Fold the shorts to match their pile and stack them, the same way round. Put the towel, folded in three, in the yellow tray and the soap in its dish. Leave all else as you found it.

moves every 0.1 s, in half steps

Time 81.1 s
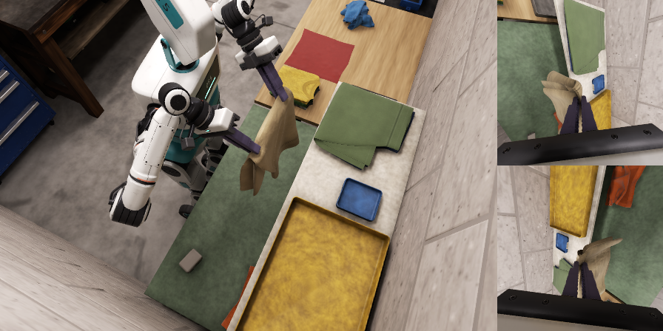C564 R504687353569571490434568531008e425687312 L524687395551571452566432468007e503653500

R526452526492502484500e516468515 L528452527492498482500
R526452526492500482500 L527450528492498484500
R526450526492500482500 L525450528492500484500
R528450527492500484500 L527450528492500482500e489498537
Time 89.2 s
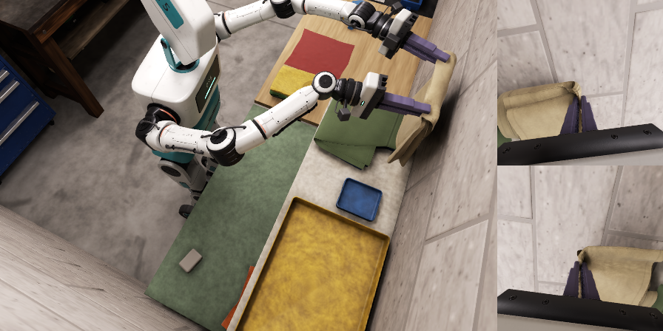C564 R612664366596503472497600502006e483682352 L635664407576503435503400498007e530686498

R517504490 L520502493
R516504492 L518504492
hold
R503500499 L504500500
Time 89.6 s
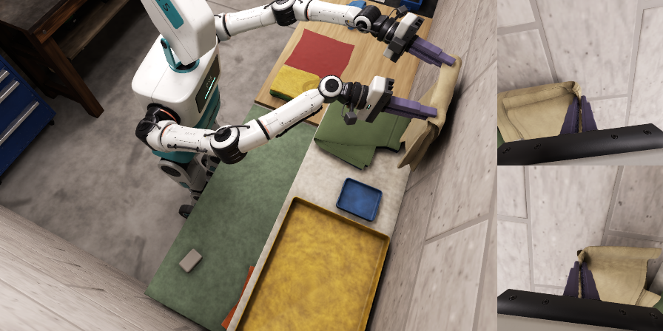C564 R616665364596503472497600502006e485684354 L639666405576503435503400499007e531688492

hold
R498498499
hold
hold
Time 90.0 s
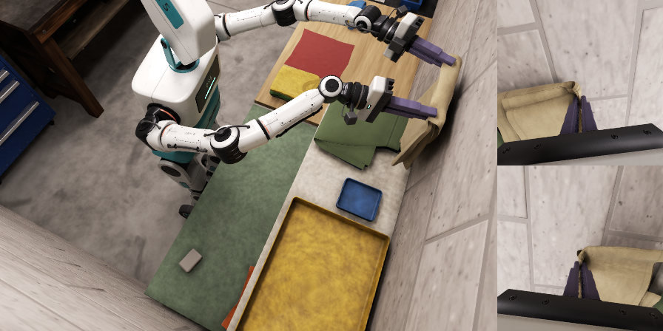C564 R616665364596503472497600502006e485684354 L639665405576503435503400499007e531688492

hold
hold
hold
hold
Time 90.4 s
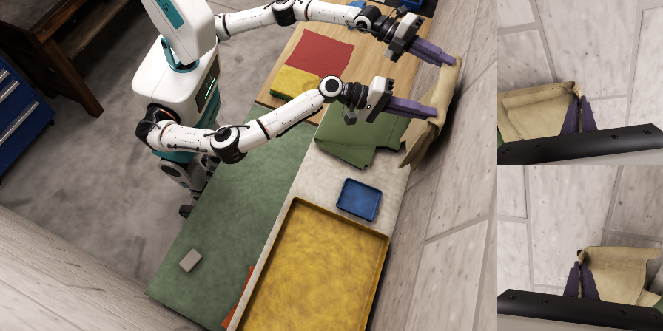C564 R616665364596503472497600502006e485684354 L639665405576503435503400499007e531688492

hold
hold
hold
hold
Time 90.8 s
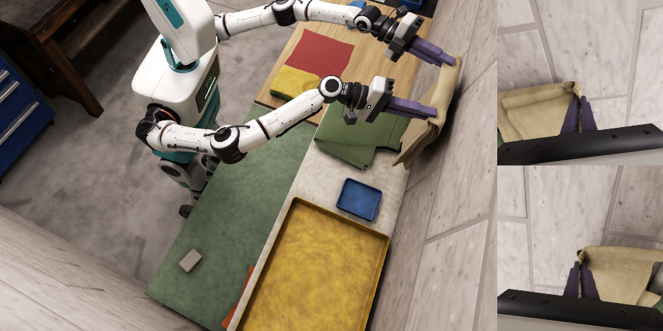C564 R616665364596503472497600502006e485684354 L639665405576503435503400499007e531688492

hold
hold
hold
hold
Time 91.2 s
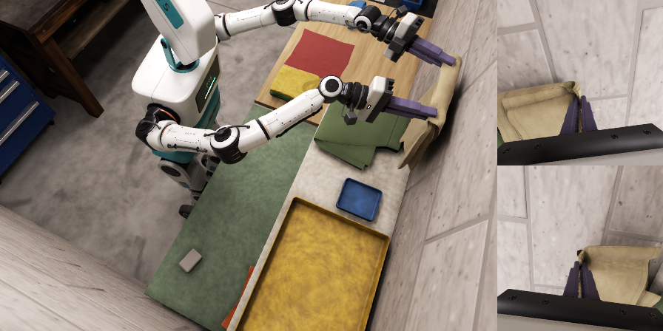C564 R616665364596503472497600502006e485684354 L639665405576503435503400499007e531688492

hold
hold
hold
hold
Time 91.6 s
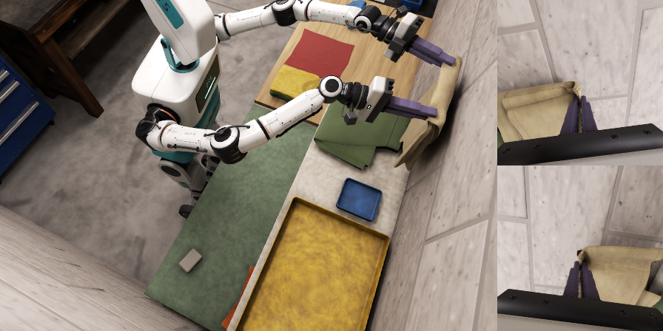C564 R616665364596503472497600502006e485684354 L639665405576503435503400499007e531688492

hold
hold
hold
hold
